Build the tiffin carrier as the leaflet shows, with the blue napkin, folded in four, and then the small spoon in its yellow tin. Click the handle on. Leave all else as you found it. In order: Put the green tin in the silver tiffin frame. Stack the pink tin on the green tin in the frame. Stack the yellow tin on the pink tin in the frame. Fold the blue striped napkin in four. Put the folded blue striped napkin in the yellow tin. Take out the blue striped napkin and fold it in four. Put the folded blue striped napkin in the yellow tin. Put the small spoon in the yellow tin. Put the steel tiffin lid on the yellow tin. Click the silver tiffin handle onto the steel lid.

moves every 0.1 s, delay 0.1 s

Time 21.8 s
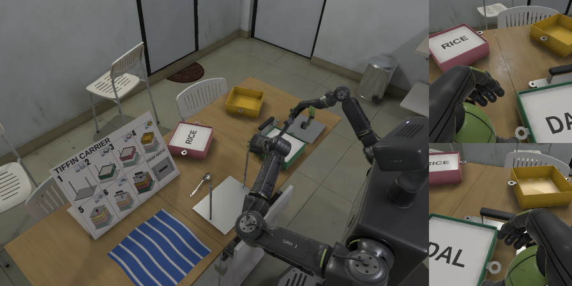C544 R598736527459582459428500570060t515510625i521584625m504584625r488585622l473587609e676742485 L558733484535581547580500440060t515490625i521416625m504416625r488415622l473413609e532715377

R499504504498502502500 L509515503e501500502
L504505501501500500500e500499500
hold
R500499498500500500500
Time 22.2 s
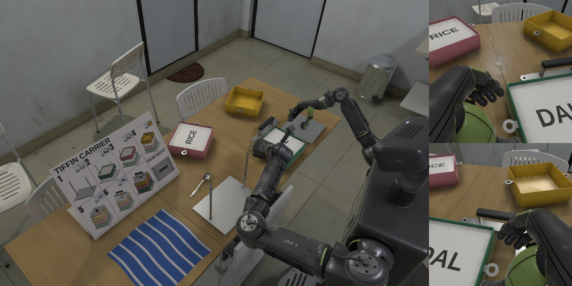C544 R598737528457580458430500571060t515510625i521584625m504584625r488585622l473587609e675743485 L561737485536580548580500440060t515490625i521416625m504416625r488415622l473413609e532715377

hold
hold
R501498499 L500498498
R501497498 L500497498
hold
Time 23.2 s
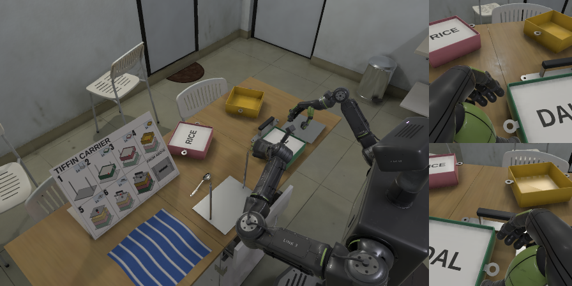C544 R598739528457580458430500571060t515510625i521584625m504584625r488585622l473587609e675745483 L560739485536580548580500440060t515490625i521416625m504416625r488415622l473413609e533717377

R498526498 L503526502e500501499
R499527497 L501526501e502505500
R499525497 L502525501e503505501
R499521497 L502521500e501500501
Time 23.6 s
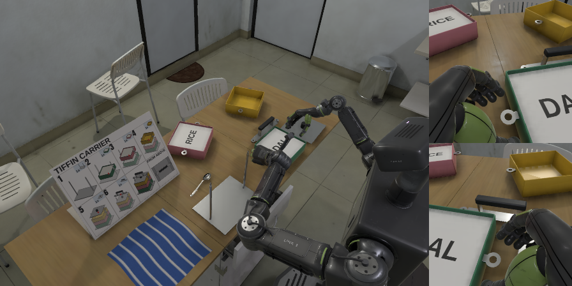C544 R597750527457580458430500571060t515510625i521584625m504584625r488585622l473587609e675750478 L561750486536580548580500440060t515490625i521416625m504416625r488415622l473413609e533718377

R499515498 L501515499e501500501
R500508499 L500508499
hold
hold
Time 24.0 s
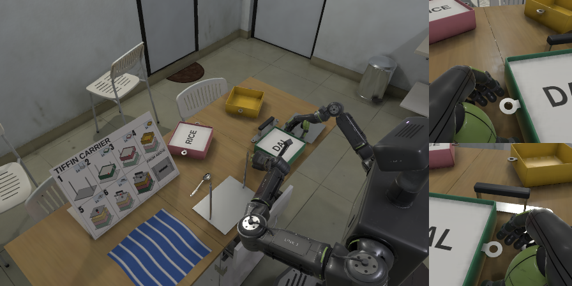C544 R597756527457580458430500571060t515510625i521584625m504584625r488585622l473587609e675752476 L562756487536580548580500440060t515490625i521416625m504416625r488415622l473413609e534719377

hold
R496499494 L504498503
R493498490 L508499508
R491498489 L510499510
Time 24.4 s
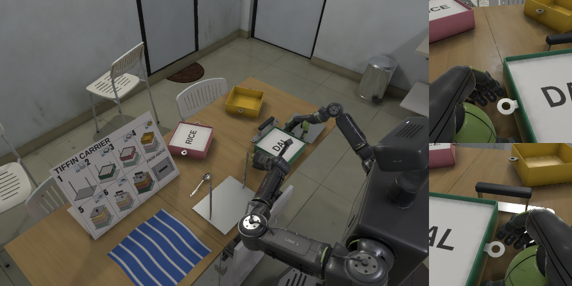C544 R595756525457580458430500571060t514510625i521584625m504584625r488585622l473587609e675752476 L563756489536580548580500440060t515490625i521416625m504416625r488415622l473413609e535719379

R490499489 L509499510
R489500487t504500500 L512499511
R488501485i502500501 L514499512t506499501i502499501
R488502486t510499501 L515500510t510499501i505499501
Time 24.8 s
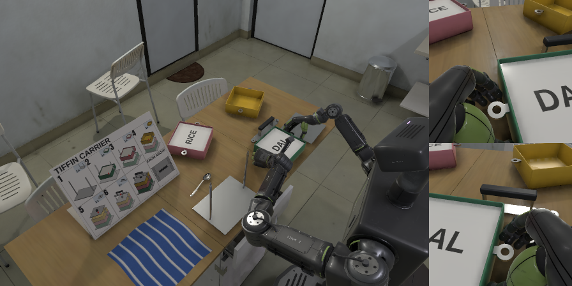C544 R594755524457581460431499573059t506511623i515585625m504585625r488585622l473587609e675753475 L563756491534581548581500442060t506491623i516416625m504416625r488415622l473413609e537719382

Rt513498501i506499501 L515500509t514499501
Rt516497501i507498501 Lt516500501i508501501
Rt518497501i508498501 Lt518500501
R491501488t520497501i509497501 L516498508t520500501i509501501
R490492487t522496501i510497501 L516488507t522500501i509502501
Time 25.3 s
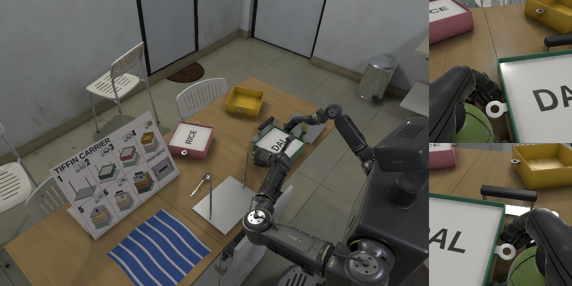C544 R593755524457581461432499573059t506512623i515586625m503585625r488585622l473587609e675753475 L563756491533582547582500443060t506490623i516414625m504415625r488415622l473413609e538718383

R489479486t523496501i510496501 L515475506t524500501i509503501e501487507
R487467482t524496501i510495501 L513461503t526501501i510504501e497480505
R484460476t525495501 L510454498t527502501i510505501e492471501
R478456470t526495501i510494501 L506448492t529502500e488464496
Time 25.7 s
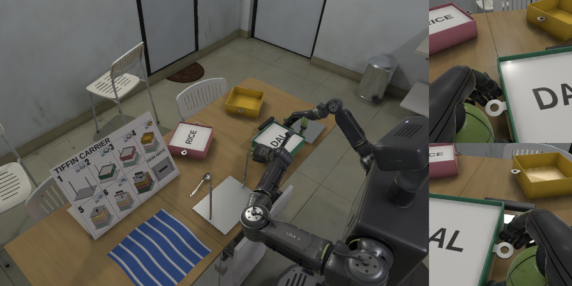C544 R591743522457581461432499573059t509512624i518586625m504585625r488585622l473587609e673749481 L560745489533582547582500443059t506488624i518413625m504416625r488415622l473413609e534710381

R474453466t527495500 L502445488i509506500e487465491
R472452464i510494500 L501444487t530503500i509507500e489472489
R472452463497497502500t518496500i507498500 L500445487t530502500e491476489
R470454461t508506500i503497500m500498500 L499447486504505497500t531502499i509507500
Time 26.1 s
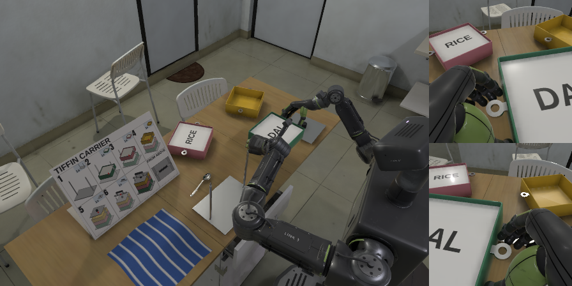C544 R584723514457581461432499573060t510509624i519584625m504584625r488585622l473587609e668739491 L552725480533582546582500443060t507490624i519414625m504416625r488415622l473413609e526697373

R468457458t506514499i502494500m500496499 L497449483i509507500
R465461455498497502500t507515499i503491500m500496499 L494454479t531502499i509508500
R464463453t511508501i506490501m501497500 L491458476i509508501
R462465451t514502502i507490501m501499500e456480514 L488462474t526499499
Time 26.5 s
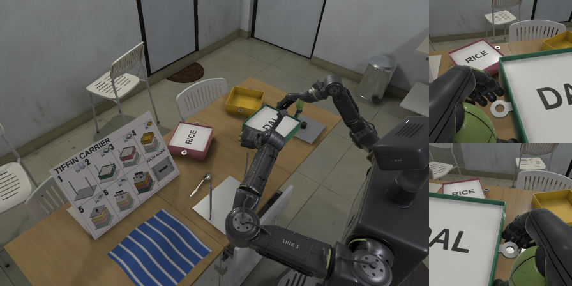C544 R573706501458582461433501574054t499518622i513591624m503583625r488585622l473587609e658726500 L542707468533582547582500442062t515492624i521416625m504416625r488415622l473413609e521689361

R461467449t516498502i508490501m501500500e447484509 L487464473502505498500t524498499
R459472447t517496503i508491501e448483505 L485470471t522498499
R458478445498496504500t517495503e452480501 L483476469t521497499
R456486443t517494503i508492501m502500500e451485496 L482485468502505498500t520497499
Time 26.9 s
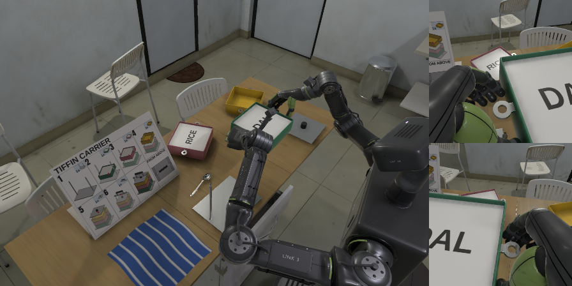C544 R559695486458582461434501575054t497518621i513591624m502584625r488585622l473587609e639716503 L529695452533582547581500442061t516492624i522416626m504416625r488415622l473413609e517686345

R455490442e454484494 L480490467t519497499
R455493441t518494503e453486490 L480493467t518497499i507506500
R456495442t518493503 L481494467503506498500
R457495442499496503500i508493501 L481494468t517497500
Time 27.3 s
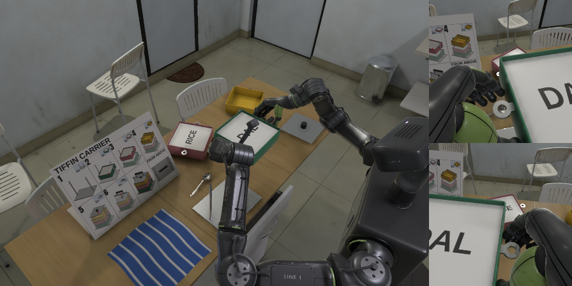C544 R544693468457582461434501575054t497518621i513590624m502584625r488585622l473587609e621709500 L513693434534581547581500441061t517491624i522415625m504416625r488415622l473413609e516689328

R459495444 L483495471t516497500
R466495453498496504500 L490496480t515497500i506507500
R474496463 L498496490t514497500
R484497474 L508497501
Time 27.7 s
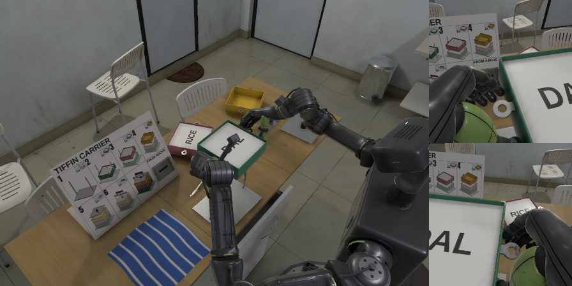C544 R532691454457582462434501575054t497517621i513590624m502584625r488585622l473587609e606706493 L501692420535581547581500441061t516491625i521415625m504416625r488415622l473413609e517691317

L514497509t514497500
hold
Lt514497499i507508500
R495498485498496502500 L518499512t514498499
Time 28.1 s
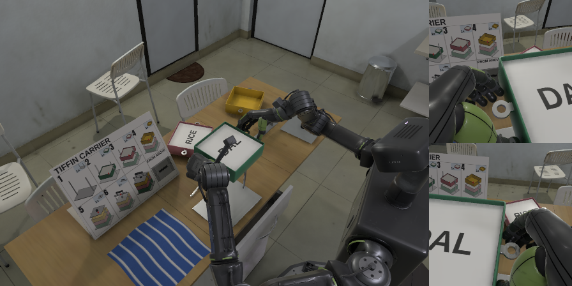C544 R531691453456582462435500576054t497517621i513590624m502584625r488585622l473587609e605706492 L500691420535581547581500441060t515490625i521414625m504416625r488415622l473413609e517691317

R497499483498498501500e495497497 L518501511502507497500t513498500
R499502480498500500500t518493503e496495499 L518505510502509496500t513498500i507509501
R500511480498500500500e499498500 L518515511502510496500
R499520481498499500500e504502503 L518524511502510496500i508510501
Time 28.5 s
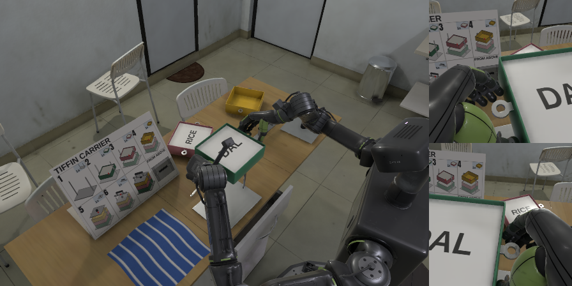C544 R533694451457583464438502579055t497517621i513590624m502584625r488585622l473587609e606703493 L501695419539580545578497438060t514489624i520414625m504416625r488415622l473413609e517694316

R497527484498498501500e509506505 L519529511i508511500
R495530486e508514503 L519529511
R494527487e506518501 L519525512t513500500i508512500
R494522488 L518521512i508512500
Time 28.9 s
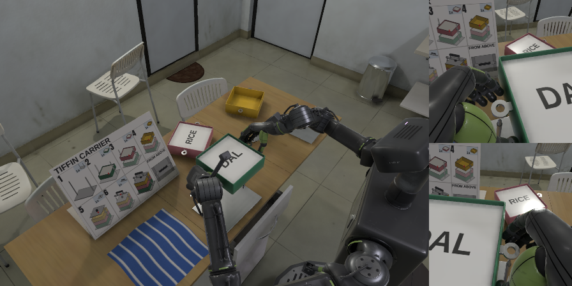C544 R534706450458584465440503580055t497517621i513589624m502583625r488585622l473587609e611707496 L501708419541579545577496436060t514490624i520414625m504416625r488415622l473413609e518700313

R494517488 L518516512i508512500
R494514487 L518513511t513500500i508513500
R493508487 L519507511
Li508513499
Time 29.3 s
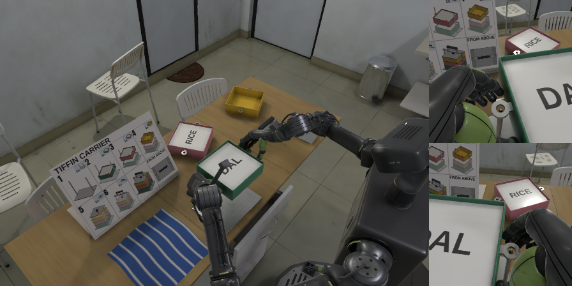C544 R534713450458584465440503580055t497516621i513589624m502583625r488585622l473587609e613711496 L501714419541580545577496436060t514490624i520414626m504416625r488415622l473413609e519703312

Lt513500500
Li508513499
R494499488 Li508513500
R494503488 L519501512i508513500e498499508
R494507488 L519505512502506499500e499501505
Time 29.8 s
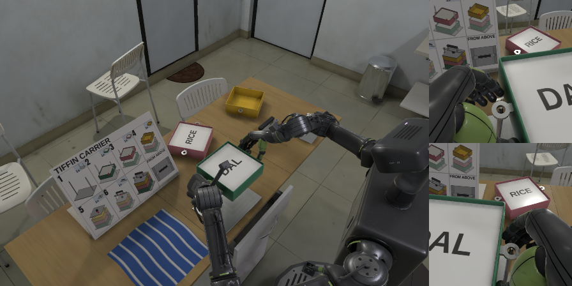C544 R534714450458584465440503580055t497516621i513589624m502583625r488585622l473587609e613711496 L501715419541580545577496436061t514491624i520415625m504416625r488415622l473413609e519703312

R494508488 L519507512i508513500e499504506
R494507488 L519507512t512498500e499507507
R493504487 L519503511
L519499511
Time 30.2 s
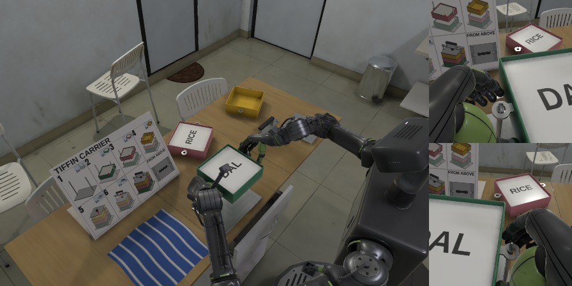C544 R534717450458584465440503580055t497516621i513589624m502583625r488585622l473587609e615714496 L501718419540580545577497436061t514491624i520415625m504416625r488415622l473413609e519704311

hold
Li508514500
R494499487 L519500512
R494507488 L519509512
R493518488 L519519512t512497501i509514500
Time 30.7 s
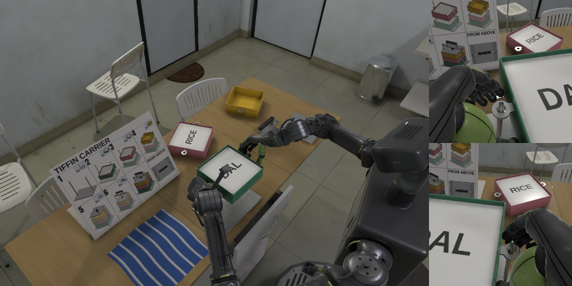C544 R534719450458584465440503580055t497516621i513589624m502583625r488585622l473587609e615715496 L501720419540580545577497436061t514491624i521415626m504416625r488415622l473413609e519704311

R493528488 L519528511
R493532487 L519532511502506498500
R493534487 L519534512t511498500i508514499
R493534487 L519534512t504496500i503505500m500501500
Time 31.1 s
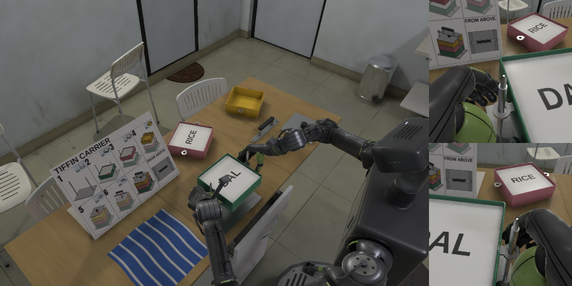C544 R534733450458584465440504580055t497516621i513588624m502583625r488585622l473587609e620723496 L501734419540580544577496436060t515491625i521415626m504416625r488415622l473413609e521710309

R493534487 L519535512t502488499i501506500m500503500
R494533488e509517495 L519534512t502480497i500510499m500506499
R494529489 L517529511t505484498m500504499
R494524489498496503500 L515524510t506494500i506510500m501502500
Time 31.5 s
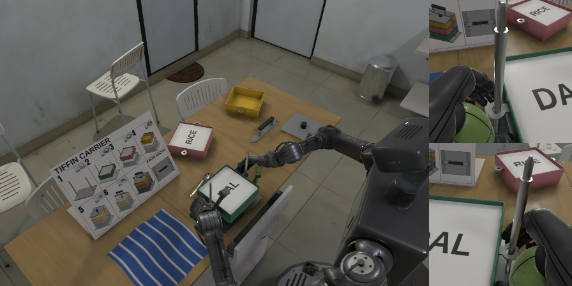C544 R534748450458583464439503579055t498515622i514588624m503583625r488585622l473587609e625729495 L502749419541580544576496436046t510477623i514413625m503419625r488415622l473413609e523717309

R494518488 L515519510t506504501i506508500m501499500
R494512488 L515513510t505507501i507506500
R494505488 L515505510t506509501i507505501m501499500
L516503509t506509501m501499500
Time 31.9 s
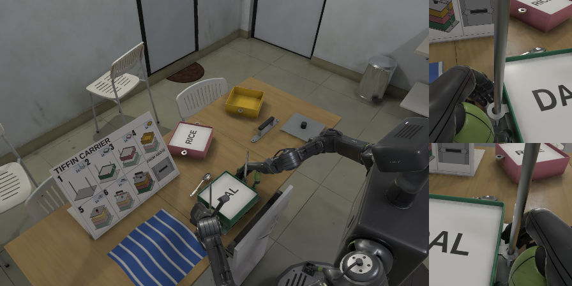C544 R534754450458583464439503579056t500514622i514588624m503583625r488585622l473587609e628732494 L502754420541580544576497435048t509479623i514414624m503418625r488415622l473413609e523719309

Li506504501m501499500
Lt506508501
R494500489t513496502i505496501 L514503509i505504501m501499500
R500499494t512495502i505497501m501502500r500501500l500501500 L508502503t506508501i505503501m501498500r500499500l500499500
R507498501t512493502i505499501m501504500r500503500l500502500 L501501496t506509501i505500501m501496500r500497500l500498500
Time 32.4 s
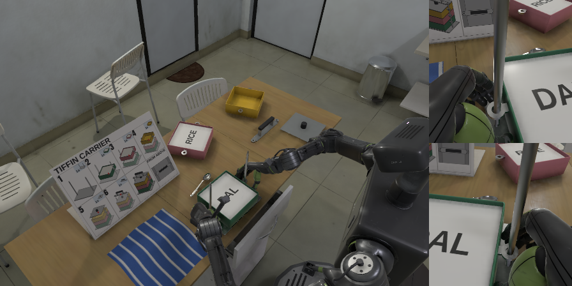C544 R534754450458583464439503579056t500514622i515588624m503583625r488585622l473587609e629732494 L502754419541580545576497435054t509484623i515413624m503417625r488415622l473413609e524719309

R513494508t512491502i504500501m501505500r500504500l500503500 L494497490t505509501i504499501m501495501r500496500l500497500e500495495
R517488512t511492502i503500501l500501500 L489489486t502506501i503499501l500499500
R514474511t507496500l500501500e511483511 L489472488i502499500l500499500
R508460507t503499500l500501500e499478510 L494459493m500499500l500499500
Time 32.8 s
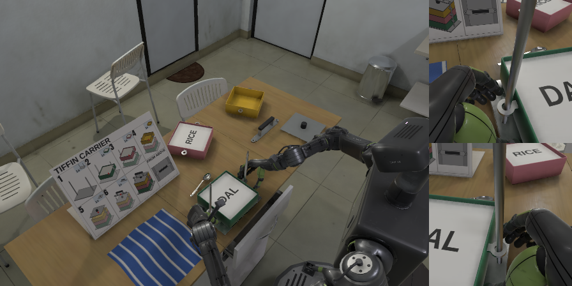C544 R539751454457582461437503577067t514506625i520588626m504588625r487589622l473589609e636728498 L498752415544578544574496433067t515494624i520412625m504412626r487411622l472411609e523716306

R504451504e491476509 L496450496i501500500
R503448502t499500500e487476507 L498447498
R503447501e484475505 L500447499
R503448501e484475504 L500447499
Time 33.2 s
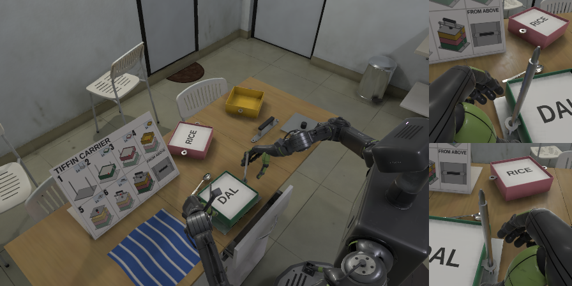C544 R541730455457582461437503577068t515505624i521588626m504588625r488589622l473590609e631718501 L497731414544578544574496432068t515495625i521412625m504411626r488411622l472410609e521708307

R502448501e484474503 L500447498
R502448500 L499447498
R503449500 L499448499
R503453501 L500453499
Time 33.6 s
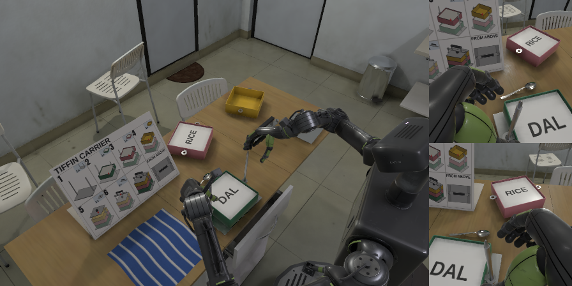C544 R541708456457582462437503578068t515505624i521588626m504588625r488589622l473590609e623706501 L496709413544579544574496432068t515495625i521412625m504411626r488411622l472410609e519699310

R502463501 L500462499
R502474500 L500473499
R501487500 L501486500
R501495500499500501500 L501495500
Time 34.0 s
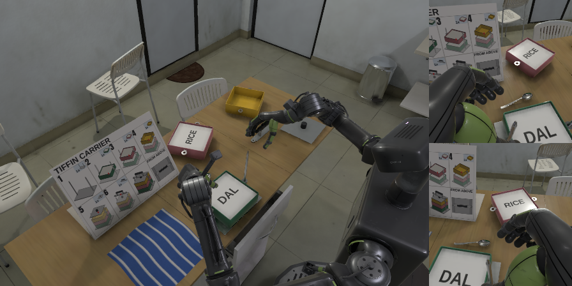C544 R542694456457582462437503577068t515505624i521588626m504588625r488589622l473590609e620700501 L496694413544579544574496432068t515495625i521412625m504411626r488411622l472410609e518694313

hold
R501499500500500500500
hold
hold
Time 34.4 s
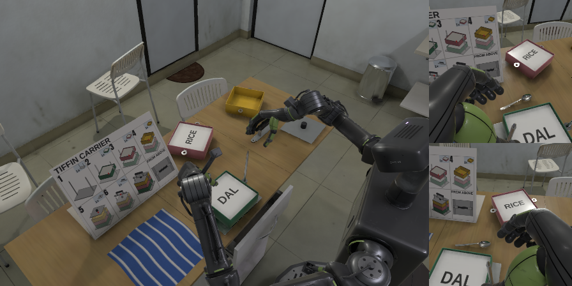C544 R542694456457582461437503577068t515505624i521588626m504588625r488589622l473590609e620700501 L496694413544578544574496432068t515495625i521412625m504411626r488411622l472410609e518694313

hold
R501500500
L502500500
hold
R502499500 L501499500
hold
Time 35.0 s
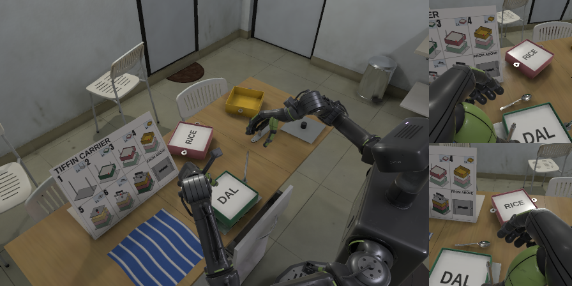C544 R542694456457582461437503577068t515505624i521588626m504588625r488589622l473590609e620700501 L496695413544578544574496432068t515495625i521412625m504411626r488411622l472410609e518694313

hold
R501498500 L501497500
R501492500e501493501 L501492500e500490499
R501485499e501485501 L501485500e500484499
R501478499e500479500 L501477499e500481500
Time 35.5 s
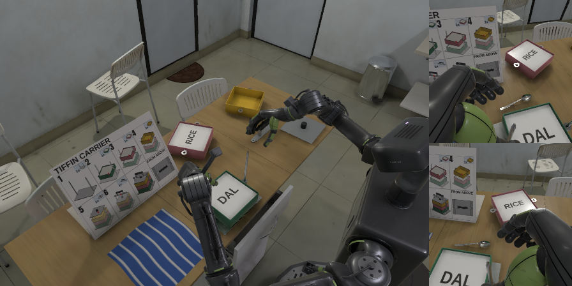C544 R542692456457582461437503577068t515505624i521588626m504588625r488589622l473590609e620697501 L496692413544578544574496432068t515495625i521412625m504411626r488411622l472410609e518691313

R501473500e499477500 L502474499e500478502
R501476500e499480500 L501477500e500479501
R501482500e500483500 L501481500e500482501
R501484500e500484500 L501483500e499485500
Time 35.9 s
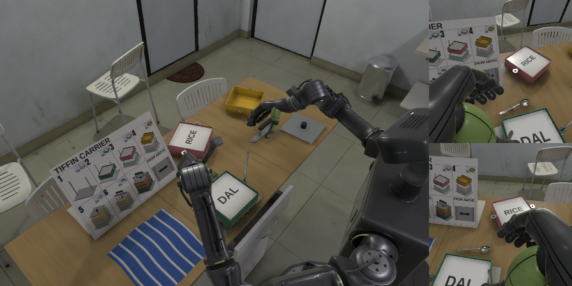C544 R542682456457582461437503577068t515505624i521588626m504588625r488589622l473590609e620688501 L496683413544578544574496432068t515495625i521412625m504411626r488411622l472410609e518682314

R501481500e500483500 L501481500e500483500
R501478499e500479500 L501478500e500479500
R501477499e500478500 L501477500e500478500
R502476500e500478500 L501476499e500478500
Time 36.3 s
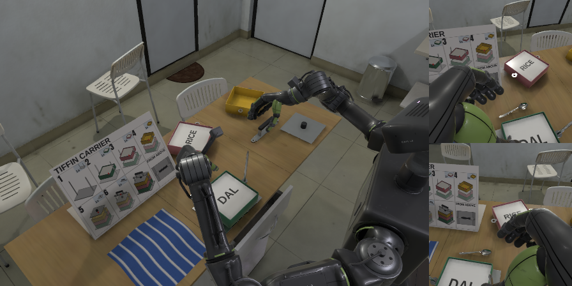C544 R542674456457582461437503577068t515505624i521588626m504588625r488589622l473590609e620679501 L496674413544578544574496432068t515495625i521412625m504411626r488411622l472410609e518673314

R502476500e500478500 L502476499e500478500
R501478500e500479500 L502478500e500479500
R501483499e502482500 L501482500e500481499
R501490499e503488501 L501489500e500486499
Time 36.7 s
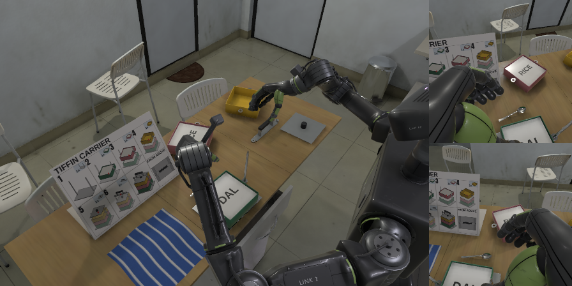C544 R542665456457582461437503577068t515505624i521588626m504588625r488589622l473590609e620670501 L496665413544578544574496432068t515495625i521412625m504411626r488411622l472410609e518664313

R501496500
hold
hold
L501497499
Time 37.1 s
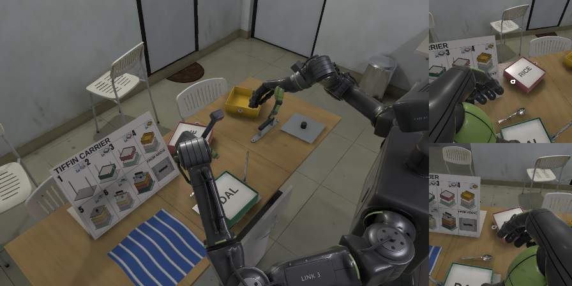C544 R542664456457582461437503577068t515505624i521588626m504588625r488589622l473590609e620669501 L496664413544579544574496432068t515495625i521412625m504411626r488411622l472410609e518663313

hold
B499499502
B497494509
B495487521
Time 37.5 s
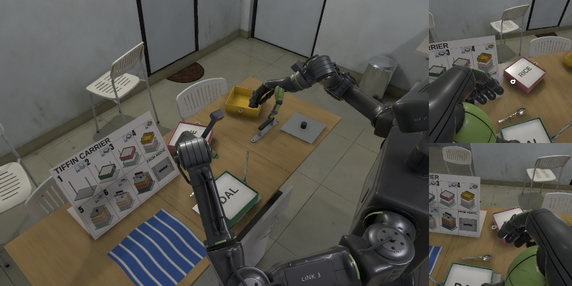C544 R541664456457582461436503577068t515505624i521588626m504588625r488589622l473590609e620669502 L496664412544578544574496433068t515495625i521412625m504411626r488411622l472410609e520663312

B492479533
B489471544
B487465553
B485460562
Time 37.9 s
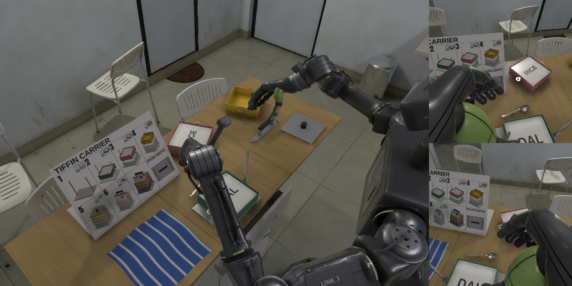C544 R542663453462582457429503570068t515505624i521588626m504588625r488589622l473590609e614669507 L501664404539578548581496441068t515495625i521412625m504411626r488411622l472410609e537662307

B484455569
B483452574
B483450577
B482448579
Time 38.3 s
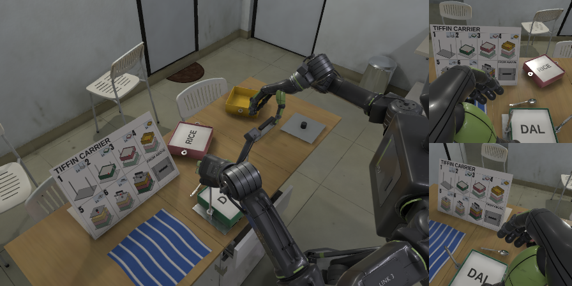C544 R543663446471582450416503553068t515505624i521588626m504588625r488589622l473590609e602669515 L513663390528578555591496459068t515495625i521412625m504411626r488411622l472410609e570662303

R501499501 B482448579
B483450577
B484452573
B484456568
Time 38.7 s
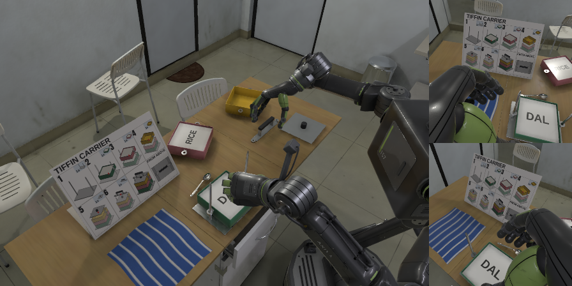C544 R546663440484582445405503532068t515505624i521588626m504588625r488589622l473590609e587669520 L530663379514579560598497481068t515495625i521412625m504411626r488411622l472410609e605663307

B486461561
B488467552
B490473542
B492480531
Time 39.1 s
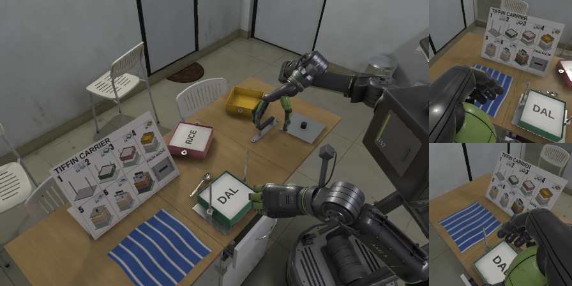C544 R548663436494582442401503516068t515505624i521588626m504588625r488589622l473590609e576669521 L543663373504579562600496499068t515495625i521412625m504411626r488411622l472410609e628663314

B495487519
B498495508
hold
hold
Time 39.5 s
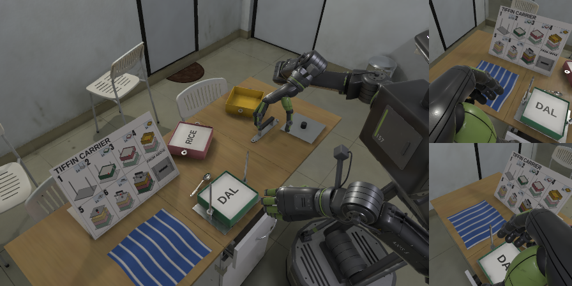C544 R549663435497582442401503511068t515505624i521588626m504588625r488589622l473590609e574669522 L547663372501579562600496504068t515495625i521412625m504411626r488411622l472410609e633663316

hold
hold
hold
hold
